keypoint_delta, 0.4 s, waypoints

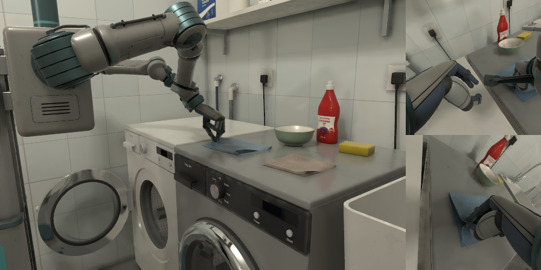R 38 229 1066, 2 100 1, 99 -1 -15, 0, tips 19 45 120, 28 55 121, 7 51 121, -8 29 64, -17 31 56. L -36 131 1195, 25 92 -30, -88 9 -46, 23, tips 15 -29 122, 24 -66 123, 6 -67 123, -9 -31 78, -18 -32 70. Camera 1107, 0 20 98, 100 2 0

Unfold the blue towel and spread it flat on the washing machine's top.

R506482499501500499501500499t500525487i492483493m498488494r500500499l500500501 L500500500504500502496500498t500500500i500500500m500500500r500500499l500500500
